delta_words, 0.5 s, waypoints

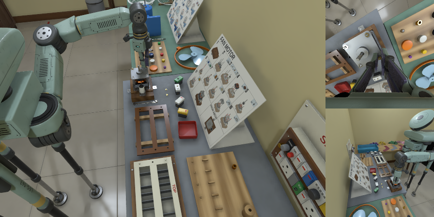R -114 634 851, 0 100 0, 32 0 95, 7. Base. Camera 770, -3 75 66, 100 4 0

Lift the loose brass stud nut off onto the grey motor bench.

R right 21 up 19 near 1 cw 33 close 2 B500500500
